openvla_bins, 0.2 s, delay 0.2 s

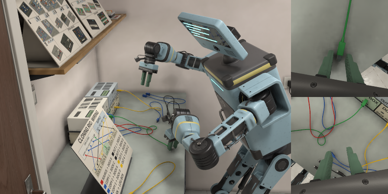R -2 -76 1977, -20 97 15, -67 -25 70, 31. L 136 250 1724, -15 78 61, 82 -25 52, 26. Base. Camera 900, -5 -93 -37

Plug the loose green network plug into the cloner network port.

128 128 128 128 128 128 72 128 129 128 127 127 127 1 128 128 128
